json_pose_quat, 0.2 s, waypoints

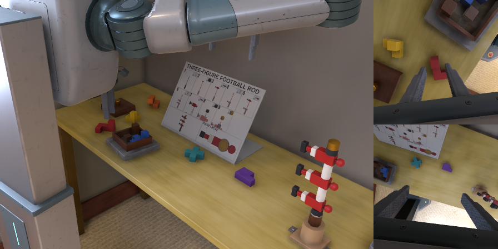R 444 -275 467, 0 0 -100, 0 -100 0, 128. L 423 276 82, 0 0 -100, -90 -43 0, 46. Base. Camera -529 -828 813, 71 52 -48, 60 -80 3
{"right": {"position": [0.444, -0.275, 0.467], "rotation": [0.000, -1.000, 0.000, 0.001], "gripper": 0.128}, "left": {"position": [0.423, 0.276, 0.082], "rotation": [0.000, -0.846, 0.533, 0.001], "gripper": 0.046}, "base": [0.000, 0.000, 0.000]}

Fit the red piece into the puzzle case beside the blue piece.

{"right": {"position": [0.444, -0.275, 0.468]}, "left": {"position": [0.423, 0.276, 0.063]}}
